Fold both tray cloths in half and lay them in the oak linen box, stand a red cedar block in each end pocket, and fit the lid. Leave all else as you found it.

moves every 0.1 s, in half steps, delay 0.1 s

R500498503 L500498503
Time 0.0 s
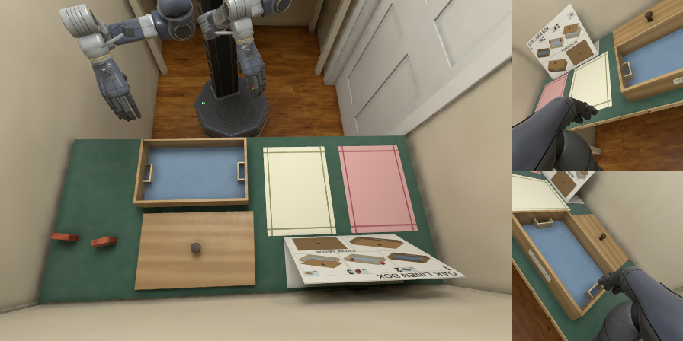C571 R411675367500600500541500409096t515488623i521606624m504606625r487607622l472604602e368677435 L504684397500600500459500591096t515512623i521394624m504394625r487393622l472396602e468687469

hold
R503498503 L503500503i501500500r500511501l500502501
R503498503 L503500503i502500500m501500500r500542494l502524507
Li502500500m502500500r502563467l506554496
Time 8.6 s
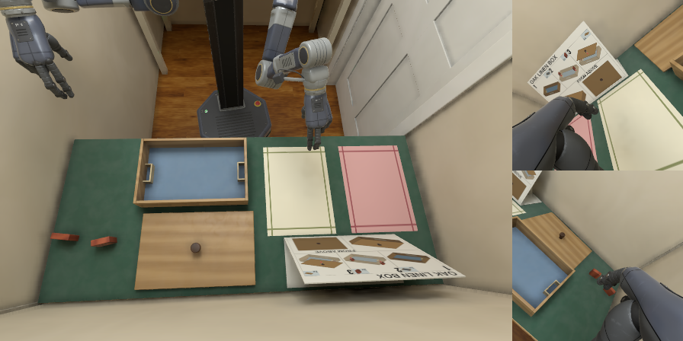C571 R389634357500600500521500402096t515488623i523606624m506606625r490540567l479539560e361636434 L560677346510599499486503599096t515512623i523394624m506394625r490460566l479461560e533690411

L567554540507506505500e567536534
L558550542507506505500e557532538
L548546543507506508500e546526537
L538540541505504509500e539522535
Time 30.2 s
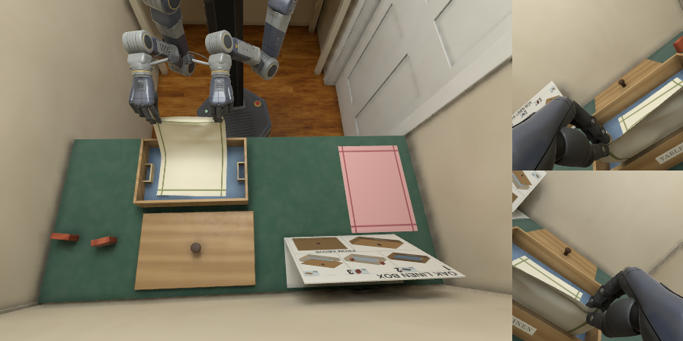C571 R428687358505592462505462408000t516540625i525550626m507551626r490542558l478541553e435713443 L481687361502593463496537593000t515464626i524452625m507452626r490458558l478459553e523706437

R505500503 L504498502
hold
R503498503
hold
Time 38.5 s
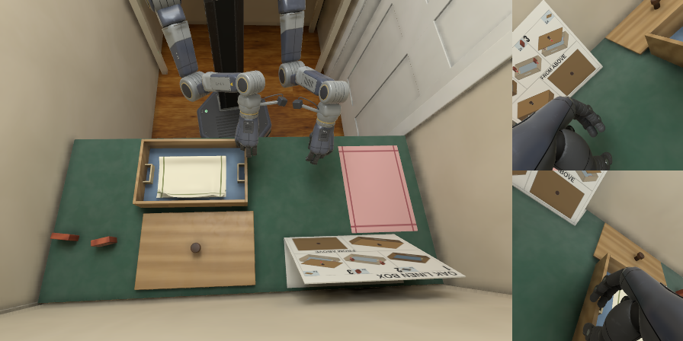C571 R516703345504600503491504400030t515524625i524569625m507569625r490540566l479539560e459694400 L569703340500600504509496600030t515475624i523431625m506431625r490459566l479461560e551696420

R553500528507502499500 L555498524507504499500
R530498516 L530498513
hold
L498498501
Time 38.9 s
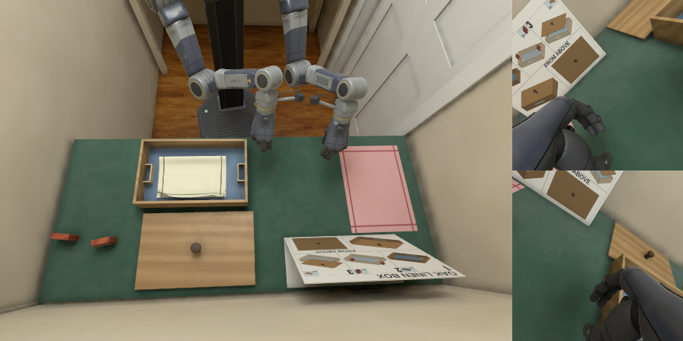C571 R524703349504600506490507401030t515524625i524569625m507569625r490540566l479539560e464692400 L577703343500600507511493599030t515475624i523431625m506431625r490459566l479461560e555695420

hold
hold
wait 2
R496500501 L496498501
hold
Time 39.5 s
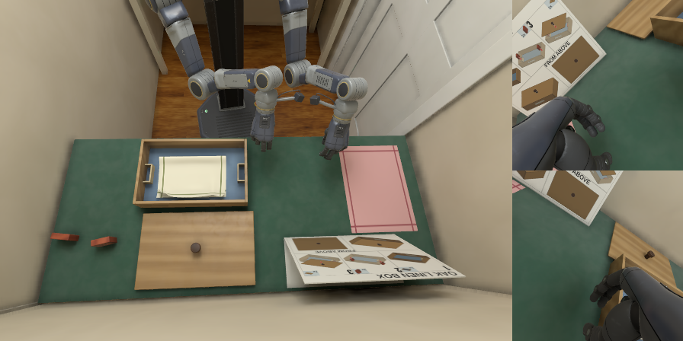C571 R524703348504600506490507401030t515524625i524569625m507569625r490540566l479539560e464692400 L577703343501600507510493599030t515475624i523431625m506431625r490459566l479461560e555695420

L496498501
hold
hold
B500501500
B502508502
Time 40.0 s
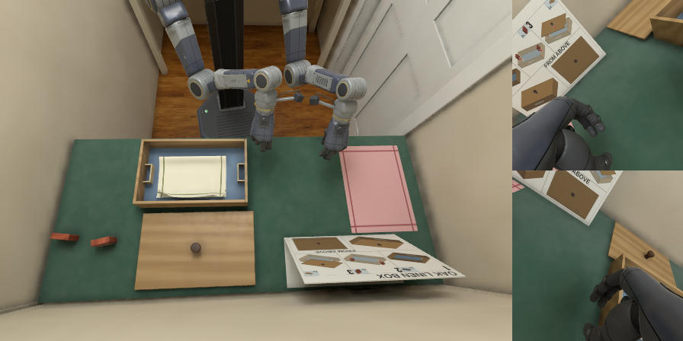C571 R524703348504600506490507401030t515524625i524569625m507569625r490540566l479539560e464692400 L577703343501600507511493599030t515475624i523431625m506431625r490459566l479461560e555695420

B504519506
L504502502 B506531510
B508541513
B509549515
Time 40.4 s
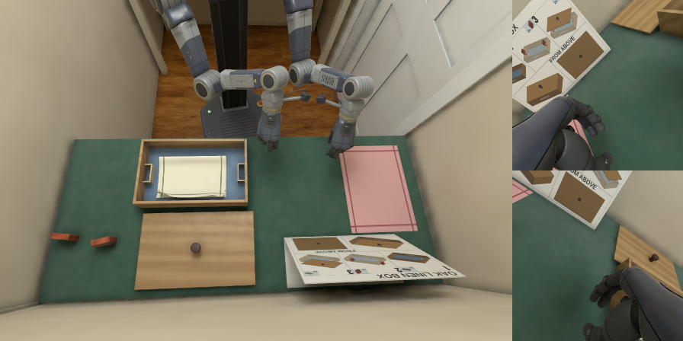C571 R532703349505600507492507401030t515524625i524569625m507569625r490540566l479539560e473692400 L586702344501600507509493599030t515475624i523431625m506431625r490459566l479461560e564695421

B510555517
B511559518
B512560518
B511558518
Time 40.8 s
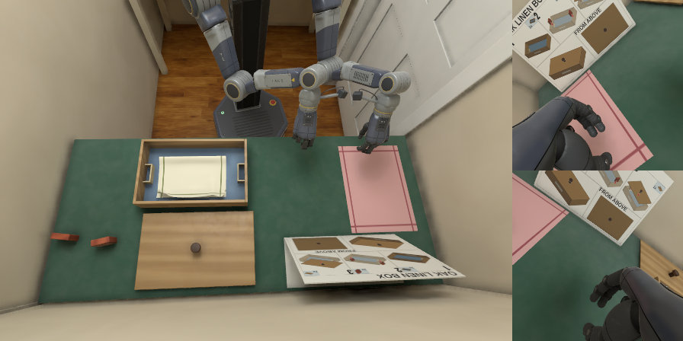C571 R564703353504600507497507400030t515524625i524569625m507569625r490540566l479539560e501692400 L618703351500600507504493600030t515475624i523431625m506431625r490459566l479461560e591695426

B510554517
B509548515
B508540513
B506531510
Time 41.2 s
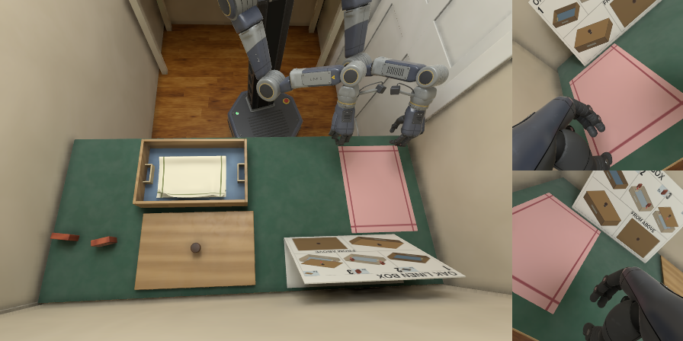C571 R596703358503600507502507400030t515524625i524569625m507569625r490540566l479539560e530692402 L650703359499600507498493600030t515475624i523431625m506431625r490459566l479461560e618695433

B504520506
B502508502
hold
hold
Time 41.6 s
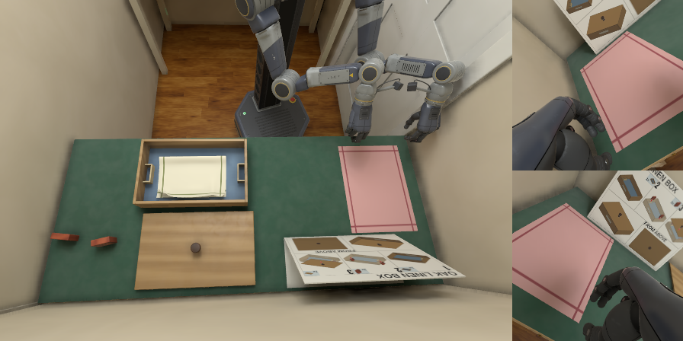C571 R608703360503600507504507400030t515524625i524569625m507569625r490540566l479539560e541692403 L662703362499600507496493600030t515475624i523431625m506431625r490459566l479461560e628695436

hold
hold
hold
hold
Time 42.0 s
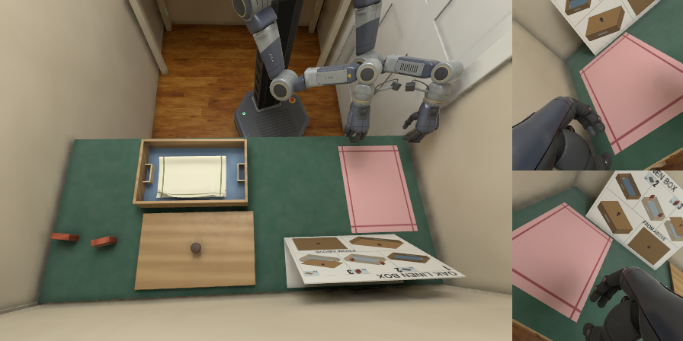C571 R607703360504600507504507400030t515524625i524569625m507569625r490540566l479539560e541692403 L660703362500600507497493600030t515475624i523431625m506431625r490459566l479461560e628695435

hold
hold
R497520497 L497518497
R499542493 L499542493
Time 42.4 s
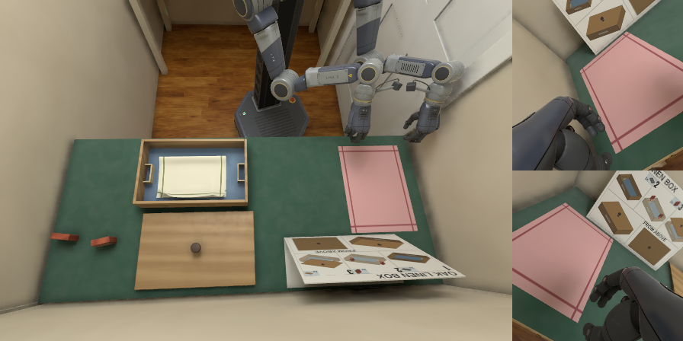C571 R607703360503600507504507400030t515524625i524569625m507569625r490540566l479539560e541692403 L661703362500600507496493600030t515475624i523431625m506431625r490459566l479461560e628695435

R499560487 L499560490
R500568484 L499568487
R499566487 L498566489499498498500
R499556490 L498554491
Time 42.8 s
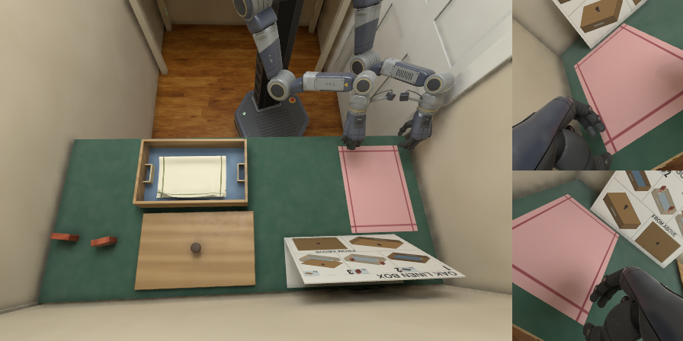C571 R608715357503600507504507400030t515524625i524569625m507569625r490540566l479539560e538696406 L661716360499600507497493600030t515475624i523431625m506431625r490459566l479461560e626698439

R499542496 L499540496
R499532498 L499530498
R499526498 L498526501
R498522501 L498524501
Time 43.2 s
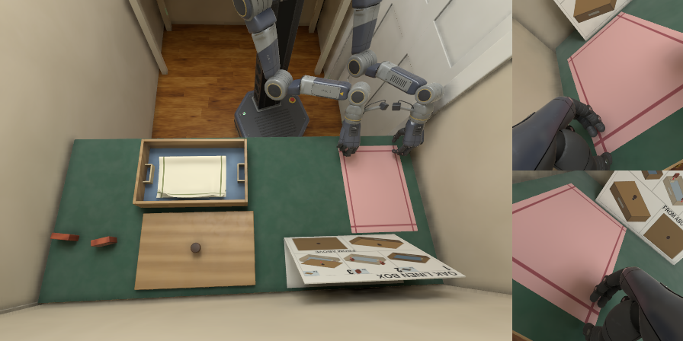C571 R608726356503600507504507400030t515524625i524569625m507569625r490540566l479539560e536698408 L661726358500600507495493600030t515475624i523431625m506431625r490459566l479461560e624700441

R497512503 L498512501
L497504503
Li501499501
Rm499501500 Li501498501
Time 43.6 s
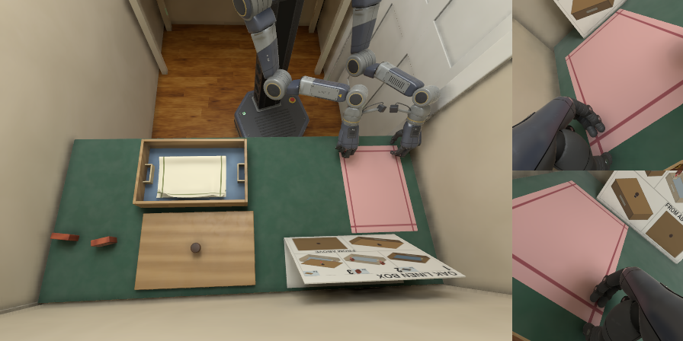C571 R608728356504600506504506400030t515524625i524569625m507569625r490540566l479539560e535698408 L661728358500600506495494600029t515475624i523432625m506431625r490459566l479461560e624701442

R497504505 L498504507
R497504524 L495504525
R497502545m500501501 L495502546
R496502562 L496504562
R495502571i500498500m500499501 L497504569
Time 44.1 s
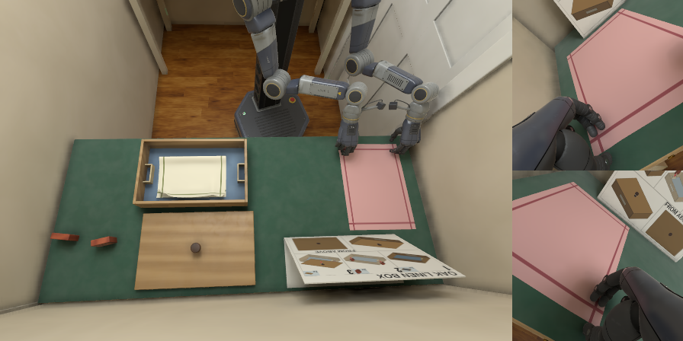C571 R608728360504600506504506400031t515524625i524570626m506571625r490540566l479539560e534700410 L661728362500600506495494600031t515475624i524428626m506431625r490459566l479461560e623703445

R495500568i500499500 L495500568i500503499
R497498558498500501500m500498500 L496498556500500500500i499504499
R498494537493500501500m500498500 L498494537493500501500
R497490518486500499500m500498500 L499490520486500499500
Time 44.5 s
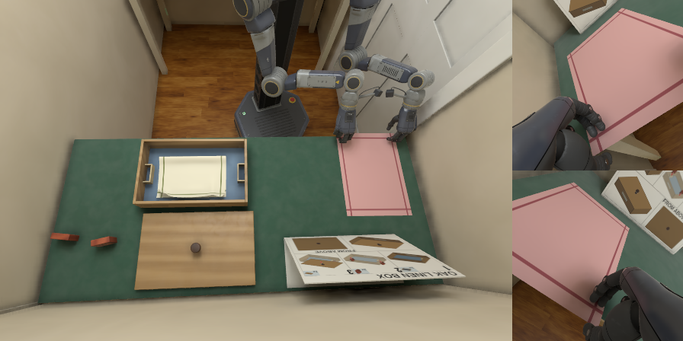C571 R607728373503600505504505400030t515524625i524569625m506570626r490540566l479539560e532703415 L660728376500600505495495600030t515475624i524430625m506431625r490459566l479461560e619708454

R496494514477500498500m500499500 L499494514477500498500
R497500518470500499500 L496500517470500499500
R497504521467500499500m500501500 L497502521467500499500
R498506523465500499500 L497504521465500499500
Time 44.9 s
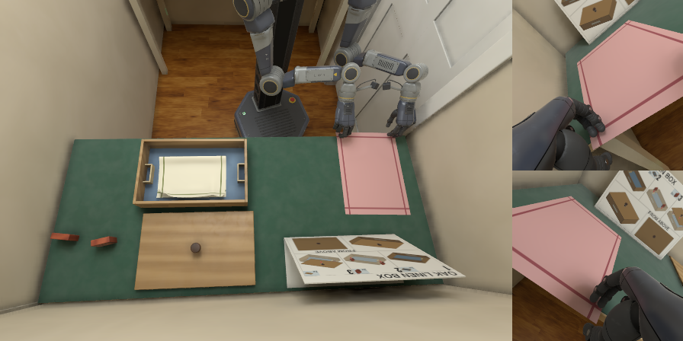C571 R607727376504599489504489401029t515524625i524569626m506569626r490540566l479539560e530705419 L660727379501599489495511599029t515475624i523431625m506431625r490459566l479461560e614711463

R499506520465500499500 L497506521465500499500
R497508518465500499500 L497508518463500498500i500499500
R498510515463500498500 L499510514463500498500
R498510510463500498500 L496510511465502499500
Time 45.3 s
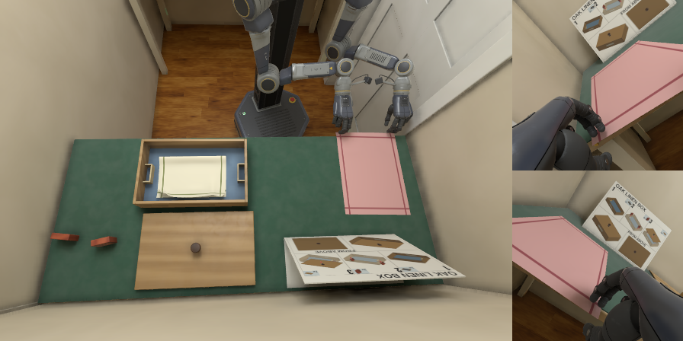C571 R607729380505593463504462407030t515524625i524569626m506570626r490540566l479539560e526708423 L660728382502592462496538592030t515475624i523431625m506431625r490459566l479461560e606713475

R498512507465500499500 L497512508465500499500
R498514507465500499500 L498514507465500499500
R498516507465500499500 L498514504462500499500
R498514504465500499500 L498512504462500499500
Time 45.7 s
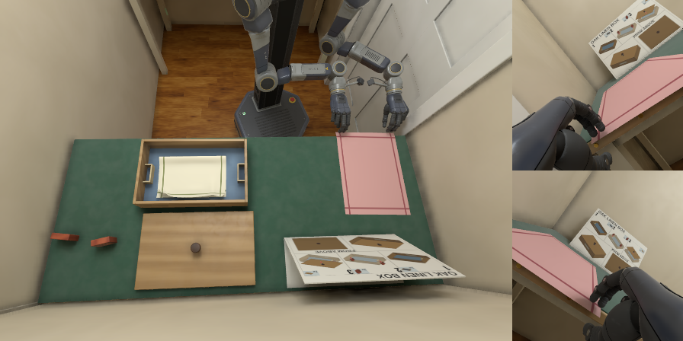C571 R607731380506578438504438422030t515524625i524569626m506570626r490540566l479539560e524709425 L660731383503579439497561579030t515475624i523430625m506431625r490459566l479461560e601712482

R497514503463500498500 L498512504465500499500
R498514501463500498500 L499512498463500498500
R499512493465500499500 L498510491463500498500
R500508484466500498500 L500506484463500498500
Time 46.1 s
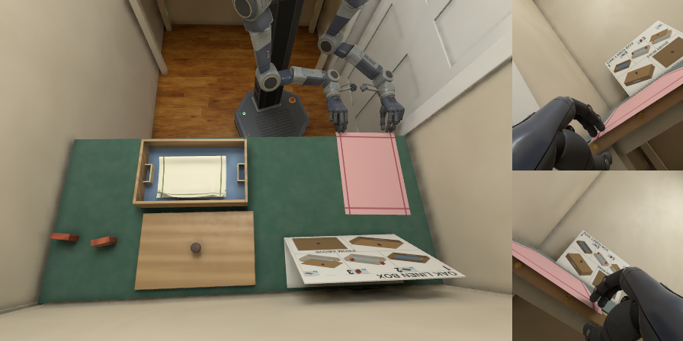C571 R607733380507558419503419442030t515524625i524569626m506570626r490540566l479539560e527708425 L660734383504559419497581559030t515475624i523430625m506431625r490459566l479461560e600712483

R497504479467500499500 L500502479465500499500
R499500474470500499500 L499498474469500498500
R499488477480500499500 L499488477479500497500
R498480483489500499500 L500478482489500499500
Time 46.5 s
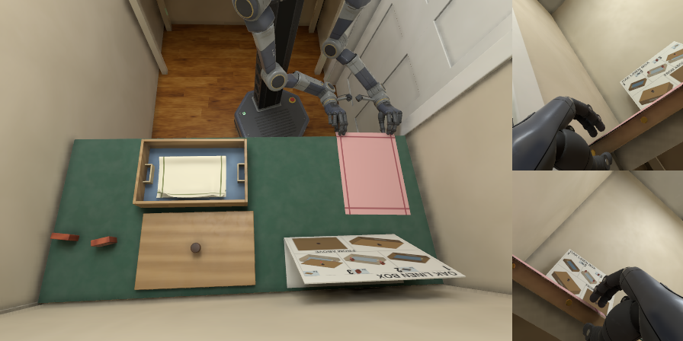C571 R607734375508536407502407464030t515524625i524569625m506570626r490540566l479539560e533706424 L660734378504536407498593536030t515475624i523430625m506431625r490459566l479461560e605713477

R496484490 L496482490
L496492498
R499498498
hold
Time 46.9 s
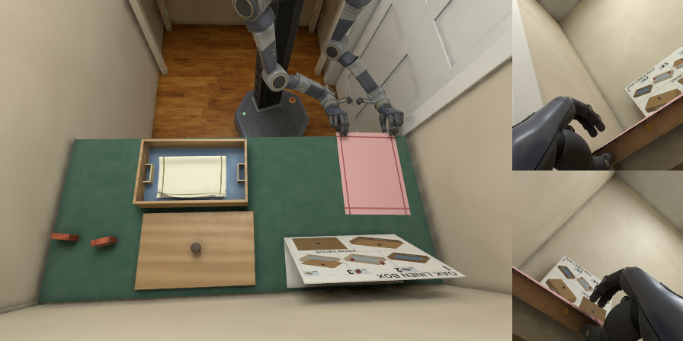C571 R607731373508531405502405469032t515523625i524569626m506570626r490540566l479539560e533705423 L661731375505531405498595531031t515477625i523430625m506431625r490459566l479461560e606713475

R497498500t500507500i500495500m500495500 Lt500495500i500503500m500503500
R497498505m500494500 L497498505t500494500i500504500m500504500
R495500510t500508500i500494500m500494500 L496498511i500504500m500504500
R495500510t500507499i500494500m500494499 L497498508t500494499i500504500m500504500
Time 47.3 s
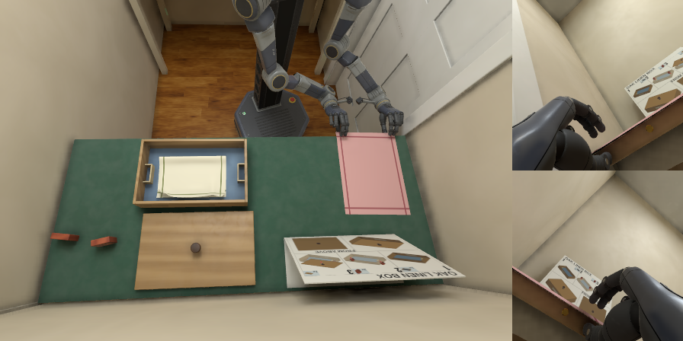C571 R607731373508531405502405469024t515526625i524565626m506566626r490540566l479539560e533705423 L660731376504531405498595531026t515474625i523433625m506433625r490459566l479461560e606713476

Rt500506500i500494500m500494500 Lt500495500i500504500m500504500
Rt500505500i500494500m500494500 Li500504500m500504500
Rt500505500i500494500m500495500 L498498501t500497500i500504500m500504500
Rt500506500i500494500m500494500 Lt500496500i500504500m500504500
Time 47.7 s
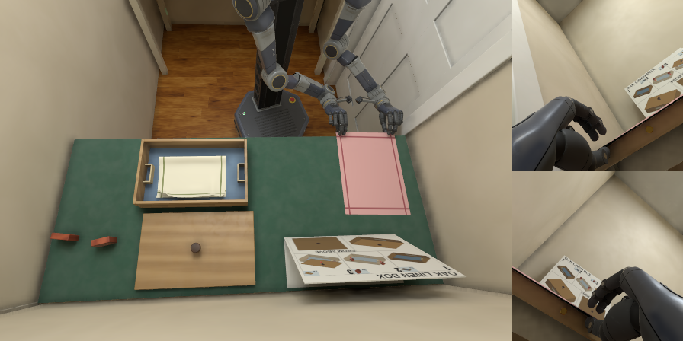C571 R607731374508531405501405469009t515534625i524558626m506559626r490540566l479539560e533705423 L660731376504531405498595531015t515467624i523437625m506438625r490459566l479461560e605713476

Rt500506500i500494500m500494500 Lt500496500i500504500m500504500
Rt500506500 Lt500496500i500505500m500504500
Rt500504499i499496499m500497499 Lt500495500i500505500m500504500
Rt500509497i498494498m500494497r500500498l500501498 Lt500495500i500505500m500504500
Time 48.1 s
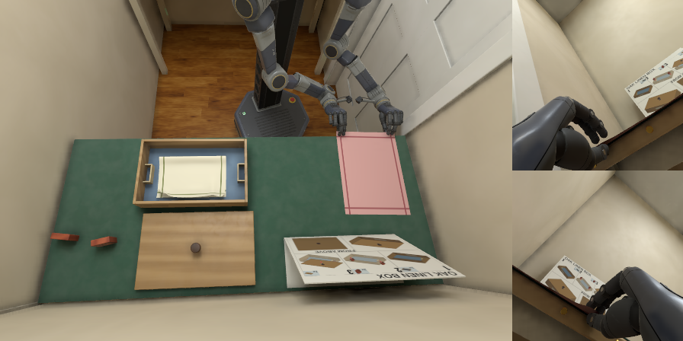C571 R607731374508531405502405469000t515539625i524552626m506553627r490540566l479539560e533705423 L660731376504531405498595531005t515463624i524442625m506443625r490459566l479461560e605713476

Rt500510497r500500497l501500497 Lt500495500i500505500m500505500
Lt500495500i500505500m500505500
R499496498i499495498r500500497l500500497 L497496500t500494500i500506499m500505500
R501482492506500500500r500500497 L499482493506500500500t500493499i500506498m500506499
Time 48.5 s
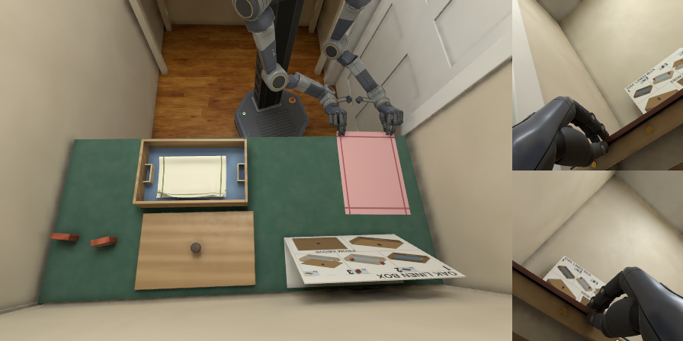C571 R607731374508531405502405469000t515539625i524551626m507553626r490540564l479539557e533705423 L660730377504531405498595531000t515460625i524447626m506447626r490459566l479461560e605713476

R500464484513500499500l500500498 L498464483511500501500t500493497i499505498m500504498
R499450474516502500500r500500497l500501498e469504482 L499448474516500500500t500486496i498506498m499506497r500500497l500499498
R499446472517500501500r500501498e474502483 L498442467517500498500l501500497
R499452477516500500500 L499452477516500500500r500500497l501500497
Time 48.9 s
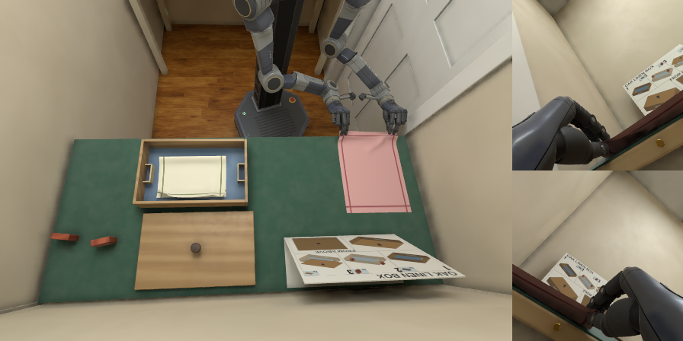C571 R608724371508539408502408461000t515539625i524550625m507551625r490540560l479539555e528706421 L660724374504539408498592538000t515460626i524451625m507450626r490459565l479461559e604713478

R498460486511500498500r499501499l500501499 L498460486511500501500r500500497l501499497
R499476493506500500500r499501499 L499476493i498506498m500506498l500500498
Lr500500497l500500498
L498498501500500500500t501487496r500499497l500499498
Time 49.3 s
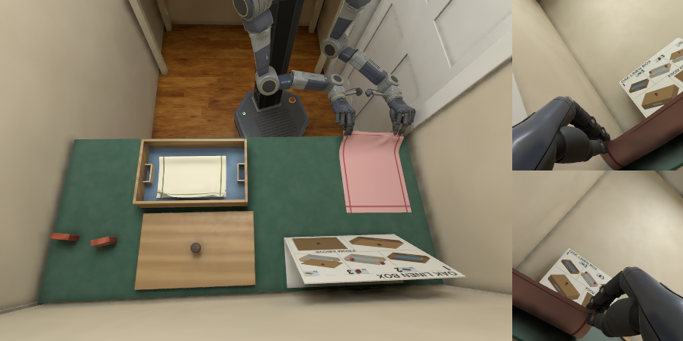C571 R608716367507547412502412453000t515539625i524550625m507551625r490541559l478541553e525707419 L660716370504547412498588547000t515460626i525451625m506450626r490459561l479460555e604713478

hold
Lm499506497
hold
Ll500500499
R497492497 L499490496
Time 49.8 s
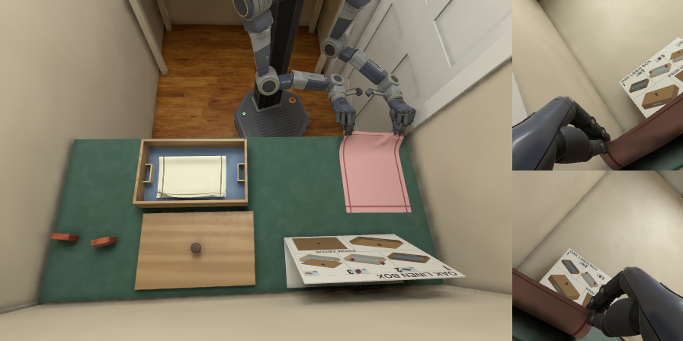C571 R608716367507547412502412453000t515539625i524550625m507551625r490542558l478541553e525707419 L660716370504547412498588547000t515460626i525451625m506450627r490458559l479459553e604713478

R498472483504500499500 L500470484503500500500
R499448469507500499500 L499448469507500499500
R499426456508500501500 L499428456510500499500
R499412448510498499500 L499412448511500501500
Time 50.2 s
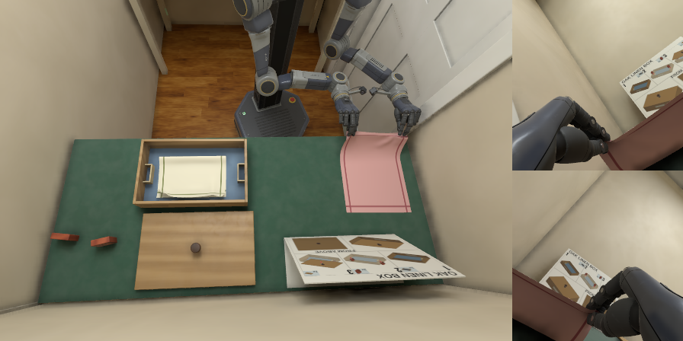C571 R608709362507550414502414450000t515539625i524550625m507551625r490542558l478541553e525706418 L661709365504550414498587550000t515460626i525451625m506450627r490458558l478459552e606713476

R500406445510498499500 L500406445511500501500
R500406445511500501500 L500406445511500501500
R500406445511500501500 L501404446511500501500
R498406449510500499500 L501404449510500502500
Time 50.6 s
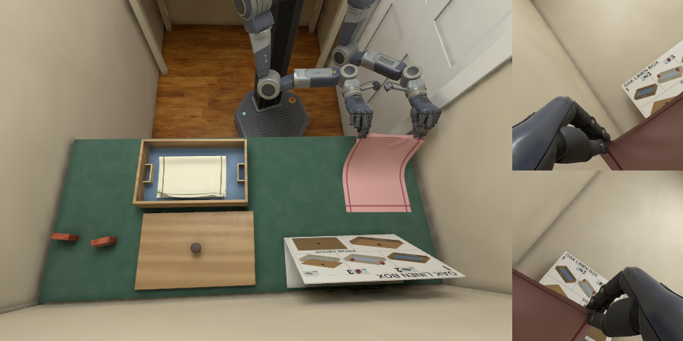C571 R609688350507558419503418442000t515539625i524550625m507551625r490542558l478541553e527703412 L661689352503558418497582557000t515459626i525451625m506450627r490458558l478459552e614711464

R495404451507500499500 L498404452508500501500
R495400454507498499500 L493402456508502501500
R493398458507498499500e530454452 L494400460507500502500
R491398463506500500500e530448452 L493398464506500500500
